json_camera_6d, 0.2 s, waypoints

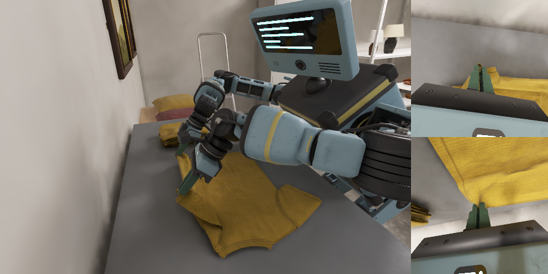R -103 60 912, -49 84 23, 21 38 -90, 3. L -57 136 609, -55 79 28, -7 -38 92, 5. Base. Camera 483, -6 -91 -41
{"right": {"position": [-0.103, 0.060, 0.912], "rotation": [0.844, 0.394, 0.364, 0.213, 0.376, -0.902], "gripper": 0.003}, "left": {"position": [-0.057, 0.136, 0.609], "rotation": [-0.830, -0.488, -0.269, -0.075, -0.381, 0.921], "gripper": 0.005}, "base": [0.000, 0.000, 0.000]}

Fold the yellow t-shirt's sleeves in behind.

{"right": {"position": [-0.119, 0.068, 0.912], "rotation": [0.874, 0.339, 0.347, 0.213, 0.375, -0.902], "gripper": 0.000}, "left": {"position": [-0.089, 0.153, 0.610], "rotation": [-0.871, -0.459, -0.177, 0.019, -0.390, 0.920], "gripper": 0.006}, "base": [0.000, 0.000, 0.000]}
